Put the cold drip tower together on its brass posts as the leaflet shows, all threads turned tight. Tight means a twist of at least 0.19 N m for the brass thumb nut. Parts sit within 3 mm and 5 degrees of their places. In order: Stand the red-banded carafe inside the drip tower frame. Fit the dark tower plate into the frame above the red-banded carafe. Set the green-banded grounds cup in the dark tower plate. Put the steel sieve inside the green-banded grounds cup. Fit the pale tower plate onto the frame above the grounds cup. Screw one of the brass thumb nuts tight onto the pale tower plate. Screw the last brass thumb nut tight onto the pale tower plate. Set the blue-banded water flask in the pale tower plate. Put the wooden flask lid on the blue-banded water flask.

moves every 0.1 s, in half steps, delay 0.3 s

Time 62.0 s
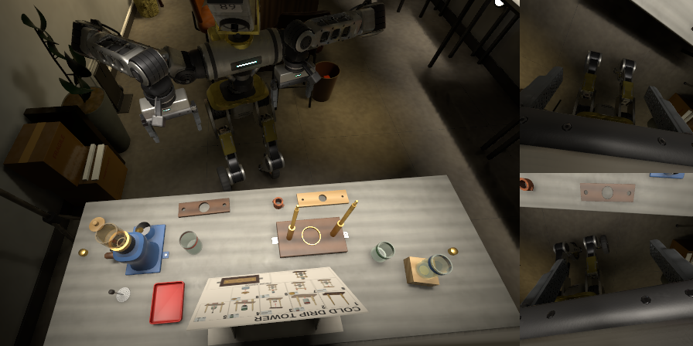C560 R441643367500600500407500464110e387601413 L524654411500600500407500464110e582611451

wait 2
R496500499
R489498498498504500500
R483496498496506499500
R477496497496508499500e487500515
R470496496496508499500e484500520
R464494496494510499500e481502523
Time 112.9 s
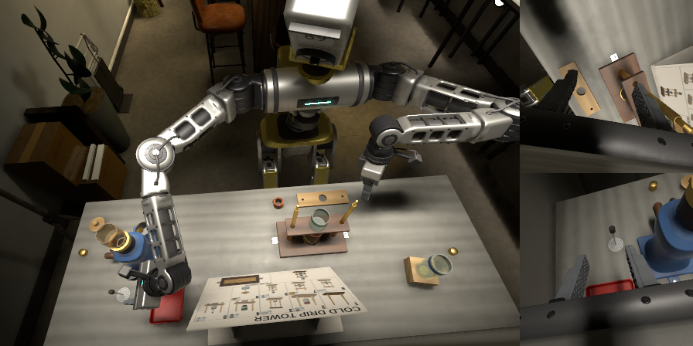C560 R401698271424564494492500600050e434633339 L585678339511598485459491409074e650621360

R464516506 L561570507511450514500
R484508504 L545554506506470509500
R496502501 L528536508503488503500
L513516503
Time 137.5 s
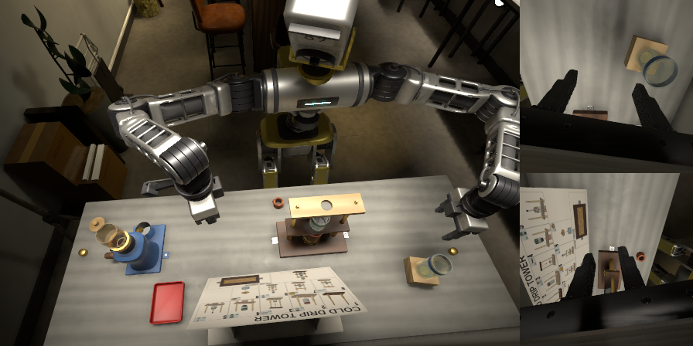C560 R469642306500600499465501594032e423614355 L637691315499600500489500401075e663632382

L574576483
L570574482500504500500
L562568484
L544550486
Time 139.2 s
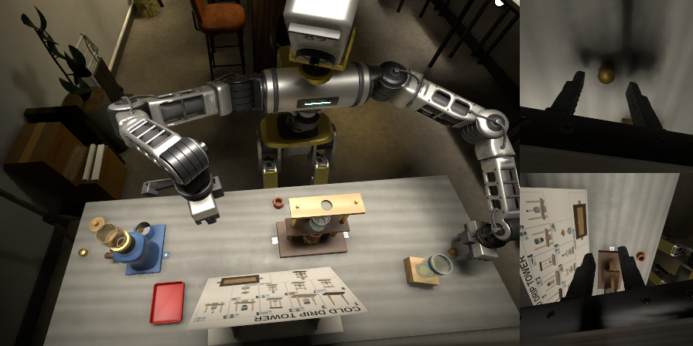C560 R469642306500600499465501594032e423614355 L668731308499600500482500402057e658646372

L500512500
hold
hold
hold
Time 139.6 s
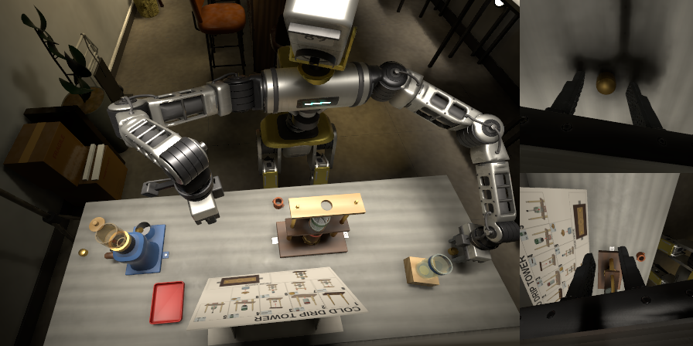C560 R469642306500600499465501594032e423614355 L668736308500600499482499402057e657648371

L502500500500500500460
L500500500500500500460
L500500500500500500460
L500500500500500500490
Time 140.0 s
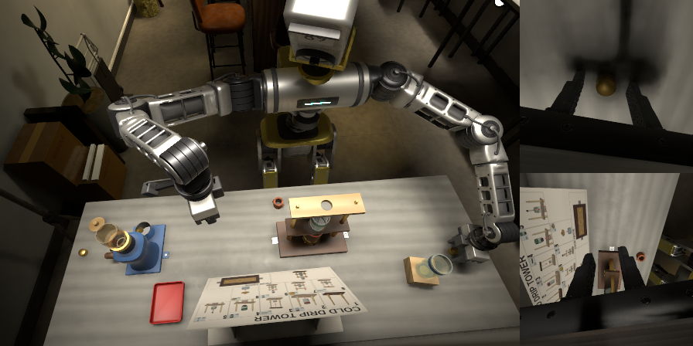C560 R469642306500600499465501594032e423614355 L668736308500600499482499402043e657648371

L500490500500500500490
L500476500500500500490
L492462502
L477454507
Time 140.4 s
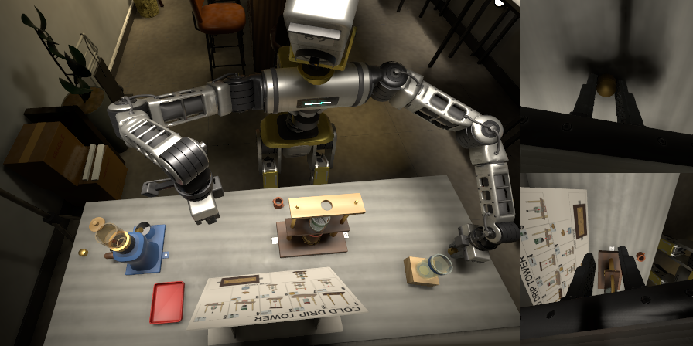C560 R469642306500600499465501594032e423614355 L668735308500600499482499402025e657648372

L458444512
L438438516
L426434517502500500500e514468526
L422432516e510468516
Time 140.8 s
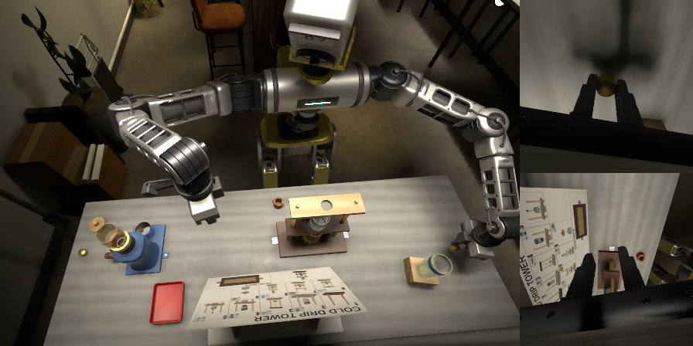C560 R469642306500600499465501594032e423614355 L663726309500600499482499402025e660643376

L419432514
L419432514
L418430510
L420430510
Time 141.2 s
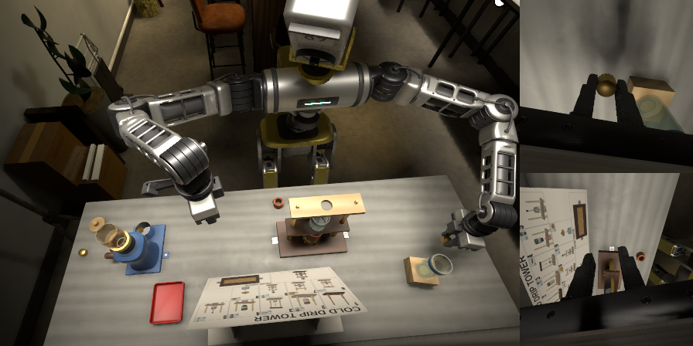C560 R469642306500600499465501594032e423614355 L647711313501600500482500402025e663637380

L420430508
L419430506
L419430504
L421432504
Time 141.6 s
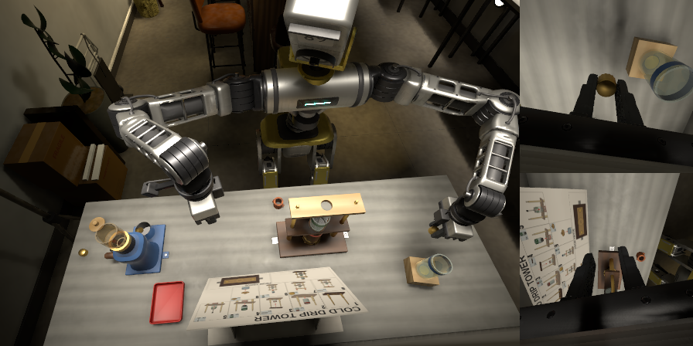C560 R469642306500600499465501594032e423614355 L629696315500600500482500402025e662633379

L421432506e479468462
L419432506
L417432507
L415434507
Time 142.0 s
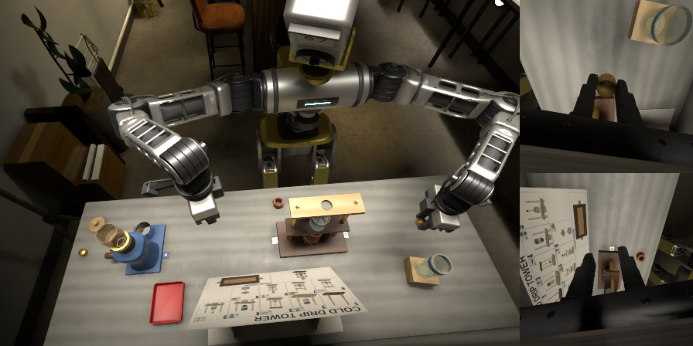C560 R469642306500600499465501594032e423614355 L612680316500600500482500402025e658628371

L416438509
L414440509
L412442510
L410446512
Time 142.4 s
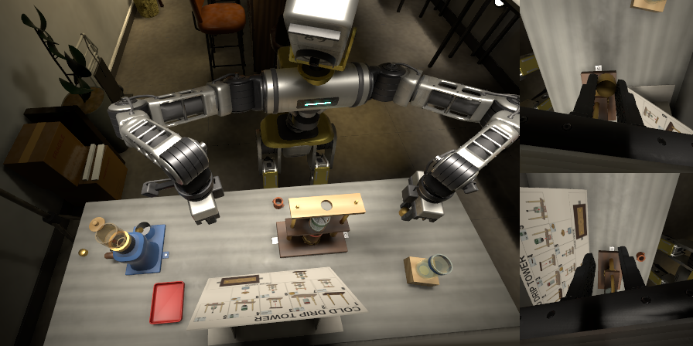C560 R469642306500600499465501594032e423614355 L593666318500600500482500402025e650621361

L413454514e440458460
L419462514
L435480513
L457500508
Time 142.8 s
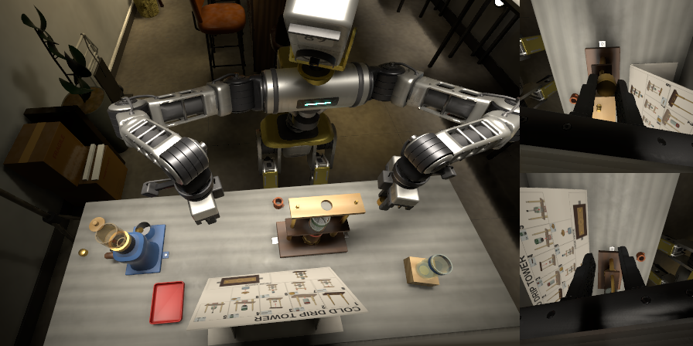C560 R469642306500600499465501594032e423614355 L574654321500600500482500402025e638612351

L479516505
L494526501
L500524500
hold
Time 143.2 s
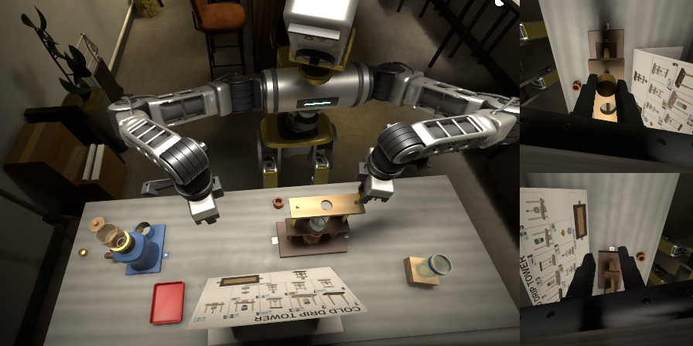C560 R469642306500600499465501594032e423614355 L564654323500600500482500402025e631610346

L500502500
hold
hold
L500502500
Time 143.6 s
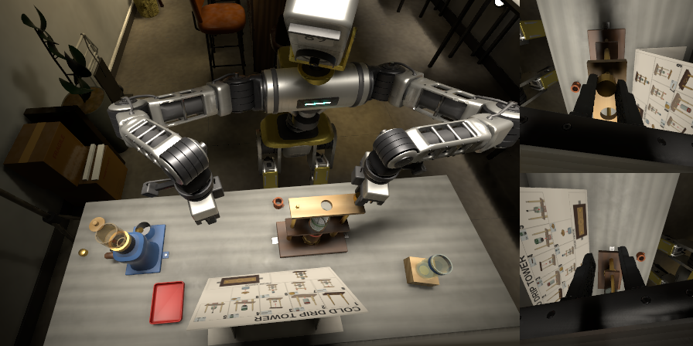C560 R469642306500600499465501594032e423614355 L564656323500600500482500402025e631611346

L500506498
L500508498
L500508498
L500510500
L500510500
L500510500
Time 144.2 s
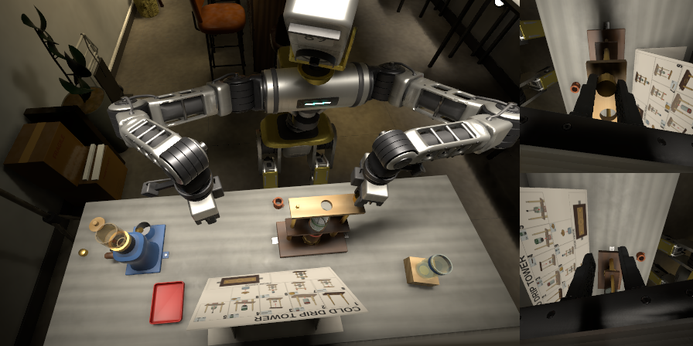C560 R469642306500600499465501594032e423614355 L563658322500600500482500402025e631612346

L500508500
L500508500
L500508500
L500508500
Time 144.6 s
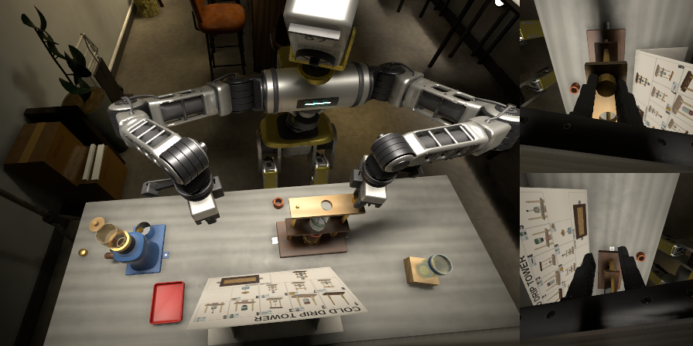C560 R469642306500600499465501594032e423614355 L563660322500600500482500402025e631613346

hold
hold
L500504500500526500500
L500504500500556500500
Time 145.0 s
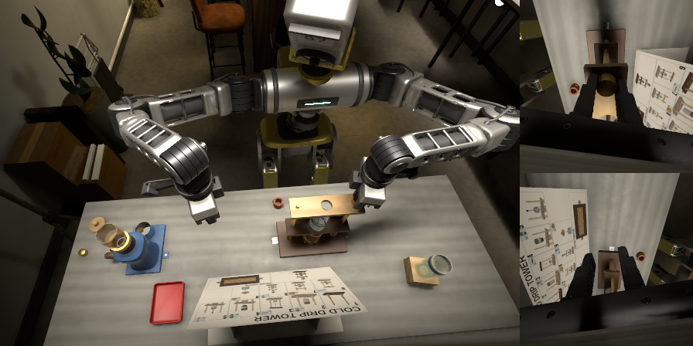C560 R469642307500600499465501594032e423614355 L564661322500600500482500402025e631614346

L500504500500582500500
L500504500500600498500
L500504500500608498500e499512496
L500504500502608500500
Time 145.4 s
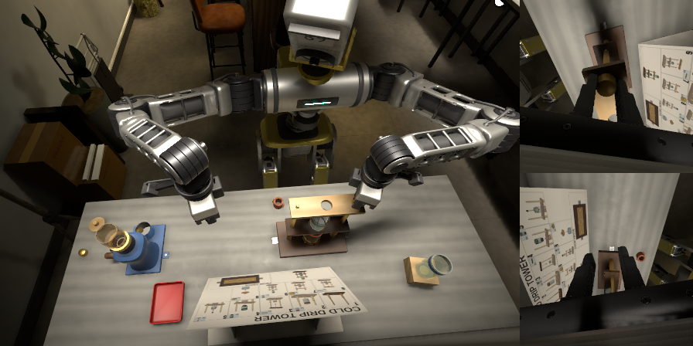C560 R469642306500600499465501594032e423614355 L564661322500600500448500414025e631616345

L500504500502608500500
L500504500500610500500
L500504500500610500500e497512497
L500504498500608498500
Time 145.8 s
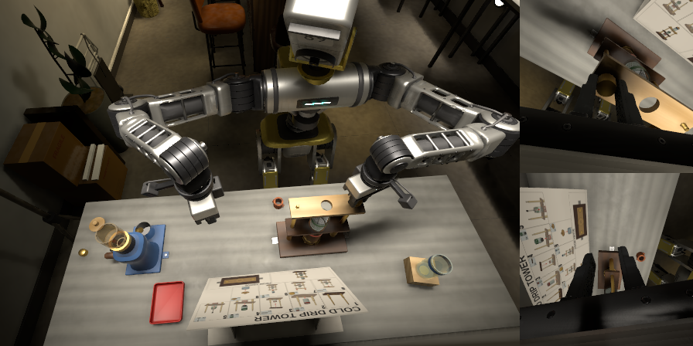C560 R469642306500600499465501594032e423614355 L564661322500600500403500477025e631619344

L500504498500608498500
L500504498500606500500
L500504498500592500500
L500504498500570498500
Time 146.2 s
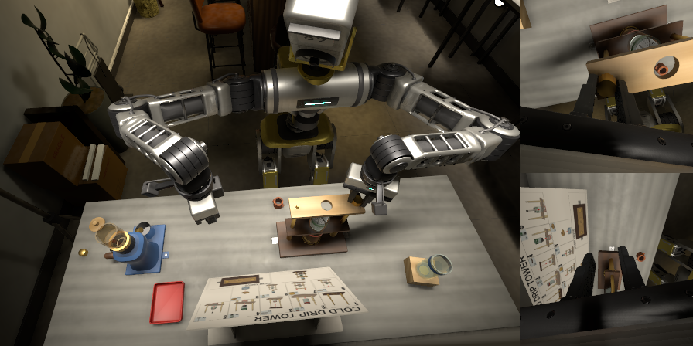C560 R469642307500600499465501594032e423614355 L564661322500600500416500555025e631621343

L500504498500540498500
hold
hold
L500500500500500500500
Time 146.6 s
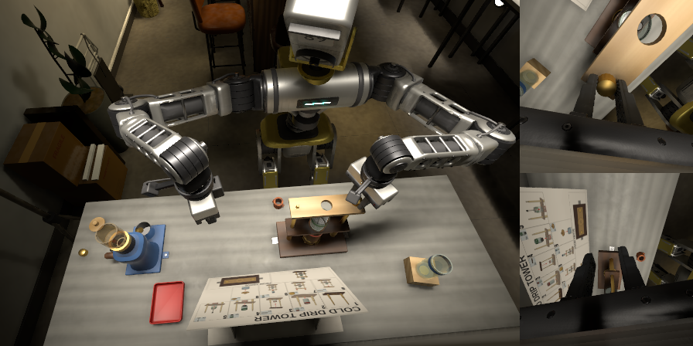C560 R469642307500600499465501594032e423614355 L564661322500600500454500589025e630624343

hold
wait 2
L500500498500500500512
hold
L500500500
